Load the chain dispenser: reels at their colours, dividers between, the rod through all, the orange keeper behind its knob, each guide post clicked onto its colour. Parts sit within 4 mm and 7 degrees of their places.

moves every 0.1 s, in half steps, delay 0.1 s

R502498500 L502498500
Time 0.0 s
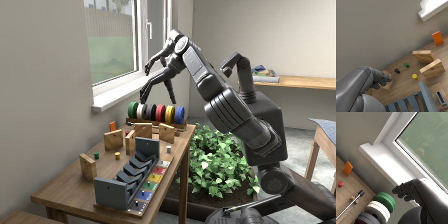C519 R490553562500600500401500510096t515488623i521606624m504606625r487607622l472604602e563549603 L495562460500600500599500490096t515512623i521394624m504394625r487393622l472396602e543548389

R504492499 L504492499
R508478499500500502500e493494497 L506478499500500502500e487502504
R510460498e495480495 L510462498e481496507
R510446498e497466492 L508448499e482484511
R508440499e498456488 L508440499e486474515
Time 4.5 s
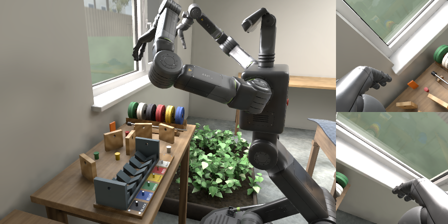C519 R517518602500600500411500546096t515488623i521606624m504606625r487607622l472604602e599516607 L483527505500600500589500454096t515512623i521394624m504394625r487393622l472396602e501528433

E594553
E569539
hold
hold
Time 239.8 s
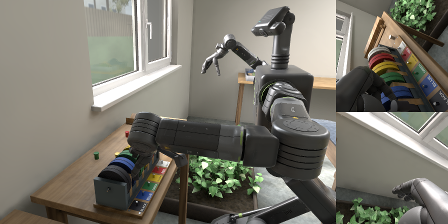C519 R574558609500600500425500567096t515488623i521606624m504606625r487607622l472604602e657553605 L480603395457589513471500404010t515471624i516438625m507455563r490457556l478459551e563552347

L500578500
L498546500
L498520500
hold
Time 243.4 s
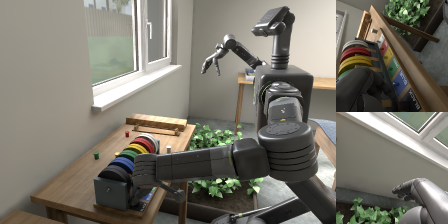C519 R574558610500600500425500567096t515488623i521606624m504606625r487607622l472604602e657553605 L480623396455588514471500404016t515475624i516434625m507455563r490457556l478459551e561554348

L500500500t500501500m500500506r500501504l500501504
Lm499500506r500503504l500499504
L500490500m499501505r500502504l500500504
L500474502m500500502l501501504
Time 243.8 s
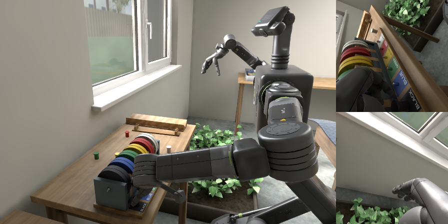C519 R574558610500600500425500567096t515488623i521606624m504606625r487607622l472604602e657553605 L480623395455588514471500404020t515477624i516429625m506456571r490460562l478460556e561554348

L501468506504502499500m500500502r500500502
L504476515509506495500r500500502
L507488521513508492500r500499501
L507494525515510492500r500499501
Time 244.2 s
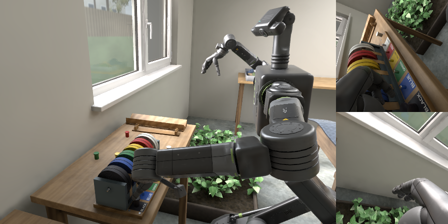C519 R574558609500600500425500567096t515488623i521606624m504606625r487607622l472604602e657553605 L481618397457588518469504405020t515477624i516429625m506456574r490461565l479461559e561553347

L505500521513508494500
L504508515
L503514506504502499500
L504518501
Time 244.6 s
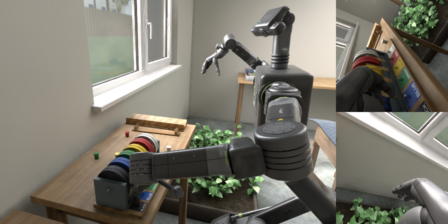C519 R574558610500600500425500567096t515488623i521606624m504606625r487607622l472604602e657553605 L482619401461588526465512407020t515477624i516429625m506456574r490460566l479461560e559554349

L505518497
L505522495
L505524495t504501501
L503528496t506502501
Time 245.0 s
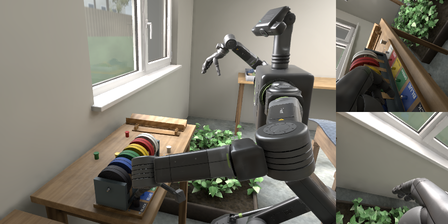C519 R574558610500600500425500566096t515488623i521606624m504606625r487607622l472604602e657552605 L483620400460588526465512407017t509475623i516429625m506456574r490460566l479461560e560554348

L502528498t508503501
Lt511504502
L500524498t514506502
Lt516506503
Lt518507503
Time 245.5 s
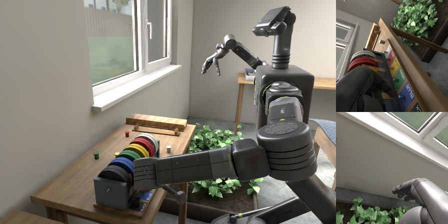C519 R574558610500600500425500567096t515488623i521606624m504606625r487607622l472604602e657552605 L483621400459587526465511407016t507474623i516429625m506456574r490460566l479461560e560554348

L500518498t519511502i499496500
L500500498t521517502i499492500
L501472496t522519501
L503436494t521518500
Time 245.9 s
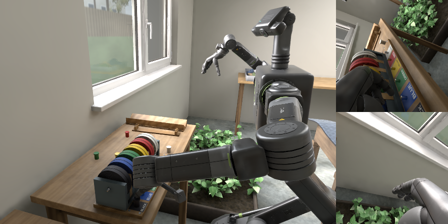C519 R574559610500600500425500567096t515488623i521606624m504606625r487607622l472604602e657552606 L483618401460588526464511407029t519484625i515423625m506456574r490460566l479461560e560554348

L502404498t513512499i500499500
L500384512t491497500
L502388533500502500500t487492501
L499408563500504502500t487492500
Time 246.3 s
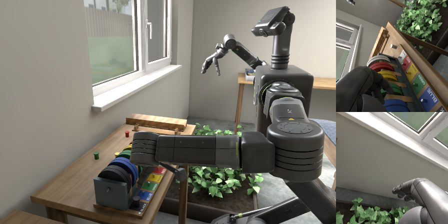C519 R574558609500600500425500567096t515488623i521606624m504606625r487607622l472604602e657553605 L484602401461588527464512407038t524491624i515422625m506456574r490460566l479461560e563552347

L500436589497506504500
L501466609497506504500
L502486617499506506500t499499500e457488520
L503498620499506506500e448486527
